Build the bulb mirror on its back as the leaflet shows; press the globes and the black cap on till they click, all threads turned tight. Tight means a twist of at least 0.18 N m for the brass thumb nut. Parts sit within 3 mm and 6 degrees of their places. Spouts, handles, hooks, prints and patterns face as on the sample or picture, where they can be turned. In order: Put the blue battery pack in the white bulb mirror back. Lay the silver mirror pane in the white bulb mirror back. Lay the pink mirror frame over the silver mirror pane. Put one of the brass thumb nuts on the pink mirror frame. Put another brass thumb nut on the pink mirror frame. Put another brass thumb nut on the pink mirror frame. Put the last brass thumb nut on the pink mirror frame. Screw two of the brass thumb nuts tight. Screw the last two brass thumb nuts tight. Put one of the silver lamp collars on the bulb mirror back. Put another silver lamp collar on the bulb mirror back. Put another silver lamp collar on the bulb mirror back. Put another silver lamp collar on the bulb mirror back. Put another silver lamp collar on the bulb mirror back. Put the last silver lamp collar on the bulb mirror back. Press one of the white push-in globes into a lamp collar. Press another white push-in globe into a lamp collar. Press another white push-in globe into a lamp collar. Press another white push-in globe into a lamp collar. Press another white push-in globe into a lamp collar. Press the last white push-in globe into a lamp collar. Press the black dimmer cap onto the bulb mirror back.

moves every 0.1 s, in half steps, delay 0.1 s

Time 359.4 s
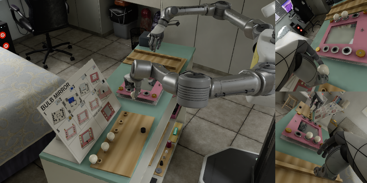C536 R530700642489598487438483423036t514525634i526577636m506576635r489544571e636649674 L497703529500600500543499410017t515473634i517429635m507452567r489454560e546629428

L552494598502504501500t502474492
L554496599502506501500t502474492e468506571
L552498598t502474492e469506578
L552498598500504500500t503474492e472508582
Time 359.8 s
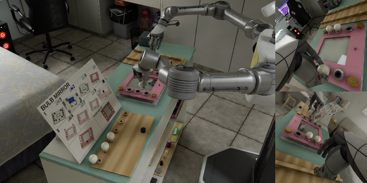C536 R530700642489598487438483423036t514525634i526577636m506576635r489544571e636649674 L507703550500600500539500408017t515473634i517429635m507452567r489454560e539630441

L550498597500504500500t503474492e475514581
L550498597502506501500t503474492e478516589
L552500598t503474492e482512588
L553502596502504501500t503474492
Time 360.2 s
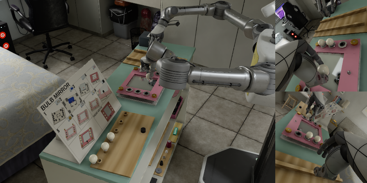C536 R530700642489598487438483423036t514525634i526577636m506576635r489544571e636649674 L517703571500600499536499407017t515473634i517429635m507452567r489454560e534632458

L551502596502504501500t503474492
L548504592502504501500t503474492
L545508584500504500500t503474492
L536512562t503474492e503514567
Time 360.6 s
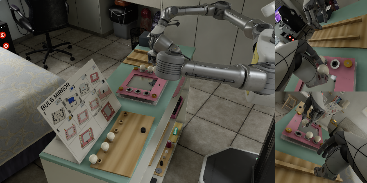C536 R530700642489598487438483423036t514525634i526577636m506576635r489544571e636649674 L528704591500600499534499406017t515473634i517429635m507452567r489454560e532635477

L523516537502502501500t503474492e503512543
L511510514t503474492e500516520
L504502502t503474492e499510506
Lt503474492
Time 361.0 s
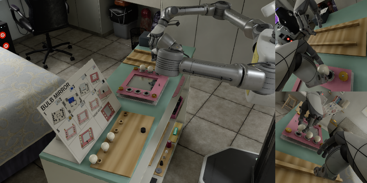C536 R530700642489598487438483423036t514525634i526577636m506576635r489544571e636649674 L532706599500600499533499406017t515473634i517429635m507452567r489454560e532637487

Lt503474492
Lt503474492
Lt503474492
Lt503474492
L501500494t503474492
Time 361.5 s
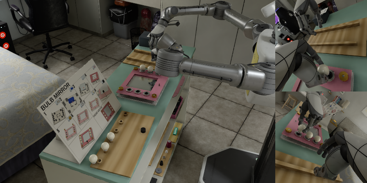C536 R530700642489598487438483423036t514525634i526577636m506576635r489544571e636649674 L532706599500600500533500406017t515473634i517429635m507452567r489454560e532637487

Lt503474492
Lt503474492
Lt503474492
Lt503474492
L502500496t503474492
L502506496t503474492
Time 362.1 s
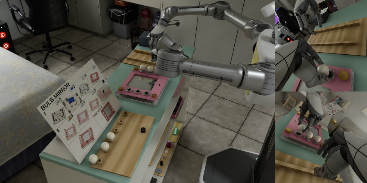C536 R530700642489598487438483423036t514525634i526577636m506576635r489544571e636649674 L531707598500600500533500406017t515473634i517429635m507452567r489454560e532637487

L501514498t503474492
L501520498t503474492
L501518498t503474492
Lt503473492
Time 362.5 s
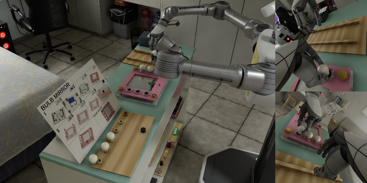C536 R530700642489598487438483423036t514525634i526577636m506576635r489544571e636649674 L531710598500600500533500406017t515473634i517429635m507452567r489454560e532640487

Lt503474492i503524491
Lt503474492
Lt503473492
Lt502486497i502513497
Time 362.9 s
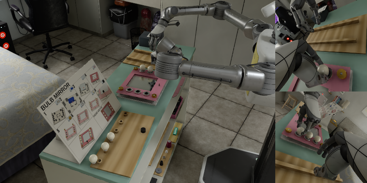C536 R530700642489598487438483423036t514525634i526577636m506576635r489544571e636649674 L531711598500600500533500406017t515473634i516429635m507452567r489454560e532641487

Lt500499500i501500500
L501498498500502500500t500501500i501499500
hold
Lt500500499i500499500
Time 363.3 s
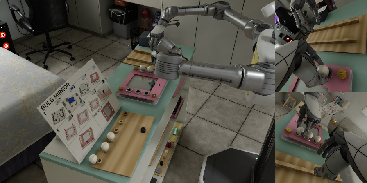C536 R530700642489598487438483423036t514525634i526577636m506576635r489544571e636649674 L531711598500600500532500405019t514475634i517427636m507452567r489454560e532641487

L502498496502502501500t500500499
L502492496t499504500i500495500m500500501r500500501
L502480496500498500500t499505500i500494500m500501506r500502505
L499466502t500503501m500502508r500501506
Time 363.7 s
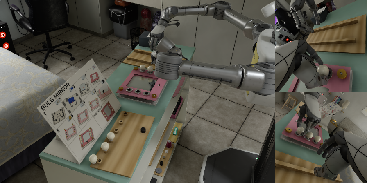C536 R530700642489598487438483423036t514525634i526577636m506576635r489544571e636649674 L531711598500600500531500405021t514476634i517426636m507452568r489454560e532641487

L499458508m500502508r500501506
L495464522t500499500m499500506r500501506
L488480536m499499505r500501505
L488496536
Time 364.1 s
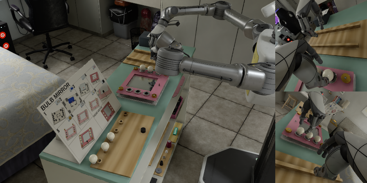C536 R530700642489598487438483423036t514525634i526577636m506576635r489544571e636649674 L531704600500600500532500405026t514479634i517421636m507454576r489455566e533636489

L495506520m500500502e504506526
L501512503e500508509
L502512495i499500500e499510506
L502516495
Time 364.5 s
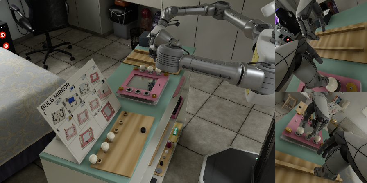C536 R530700642489598487438482423036t514525634i526577636m506576635r489544571e636649674 L529704606500600499532499405026t514479634i517420636m506453580r489456571e534636494

L502520496
L501528498
L499536497
L500538496t500500501
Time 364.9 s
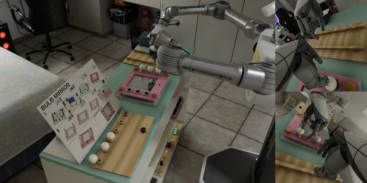C536 R530699642488598487438483423036t514525634i526577636m506576635r489544571e636649674 L529705606500600499532500405026t514478633i516420636m507453580r489456571e534637494

L500538496r500500501
L499530497
L499516497t500500502
L500504496
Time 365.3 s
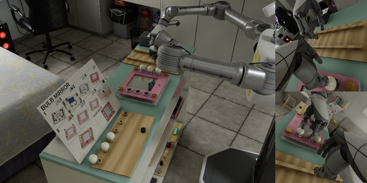C536 R530699642489598487438483423036t514525634i526577636m506576635r489544571e635650673 L529706606500600498532498405025t514478633i516420636m507453580r489456571e534637495

L500492496
L500488496
hold
hold
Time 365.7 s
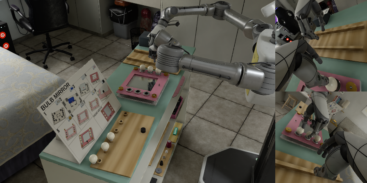C536 R529700642489598487438483423036t514525634i526577636m506576635r489544571e636650674 L529705606500600499532499405026t514478635i516420636m507453580r489456572e534636494

Lt500500499
hold
L497494488t500502499i500499500
L490488469500498500500t499505500i500495500
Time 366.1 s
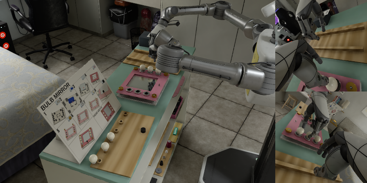C536 R530700642489598487438483423036t514525634i526577636m506576635r489544571e636649674 L529704606500600500532500405025t514478634i516420636m507453580r489456572e533636494

L479484444t499506500i500495500e494486449
L468486420500496500500e494486431
L460490403e495490414
L456494397501496498500i500499500e499490410
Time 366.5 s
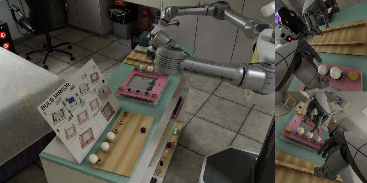C536 R530700642489598487438482423036t514525634i526577636m506576635r489544571e636649674 L526702598500600500533500406032t513483634i516416636m507453580r489456572e532634483

L455494394
L455494394500496500500
L456496393498496499500
L457498395498496499500e517490418
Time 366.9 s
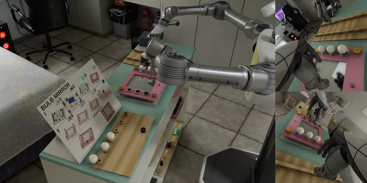C536 R530700642489598487438482423036t514525634i526577636m506576635r489544571e636649674 L515701574500600501536501407034t513484634i516415636m507453580r489456572e533632463

L457498395498496499500e521486424
L455500394e524488427
L455500394500496500500
L456500393
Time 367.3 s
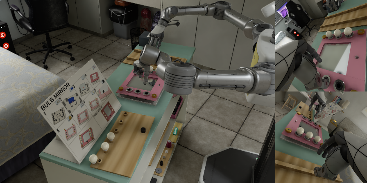C536 R530700642489598487438482423036t514525634i526577636m506576635r489544571e636649674 L507700555500600500538500408034t513484634i516414636m507453580r489456572e538630445

L457500395498496499500
L455502394498496499500
L455504394500496500500e530494448
L457504395500496500500
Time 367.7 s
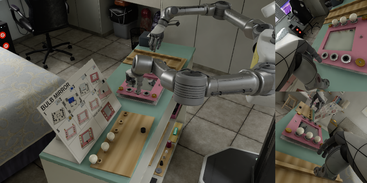C536 R530700642489598487438483423036t514525634i526577636m506576635r489544571e636649674 L496701530500600500541500409034t513484634i516414636m507453580r489456572e544629430

L456502397497496501500
L457504395497496501500
L455506396500496500500
L456508397500496500500
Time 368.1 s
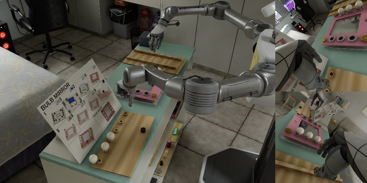C536 R530700642489598487438483423036t514525634i526577636m506576635r489544571e636649674 L486702509500600500544500410034t513484634i516414636m507453580r489456572e551629419

L456510397498496499500e514510480
L457512395498496499500e512510483
L459514400500496500500e508514486
L461518406499496502500e502520490
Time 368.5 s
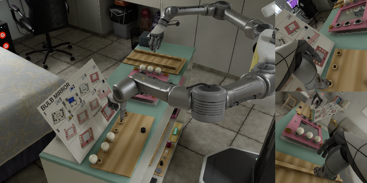C536 R530700642489598487438483423036t514525634i526577636m506576635r489544571e636649674 L477705487500600500546500411034t513484634i516414636m507453580r489456572e555631413

L467522422e496518498
L478528446497498501500
L489522471498498499500
L497510488
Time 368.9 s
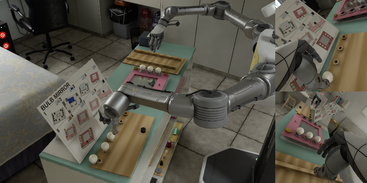C536 R530700642489598487438483423036t514525634i526577636m506576635r489544571e636649674 L470710470500600500548500412034t513484634i516414636m507453580r489456572e556635411

hold
hold
hold
hold
hold
